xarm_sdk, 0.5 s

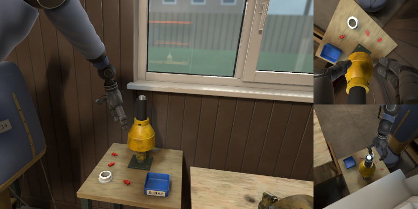R 545 207 959, 18 18 -97, -51 86 6, 74, tips 0 -51 177, 15 46 178, -15 46 178. Base. Camera 768 -661 1340, -5 95 -31, 100 7 4
arm.set_servo_cartesian([544.7, 206.9, 958.7, 176.5, 14.4, -149.9])
arm.set_gripper_position(413)
arm.move_thumb(0.0, -50.7, 176.8)
arm.move_index(15.2, 46.1, 178.2)
arm.move_middle(-15.2, 45.6, 178.1)
base.move(0.0, 0.0, 0.0)

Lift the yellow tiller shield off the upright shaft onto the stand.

arm.set_servo_cartesian([574.7, 193.4, 1024.7, 177.0, 19.8, -139.0])
arm.set_gripper_position(383)
arm.move_thumb(0.0, -46.2, 176.8)
arm.move_index(15.2, 45.0, 177.8)
arm.move_middle(-15.2, 44.6, 177.7)
base.move(0.1, -0.1, 0.0)
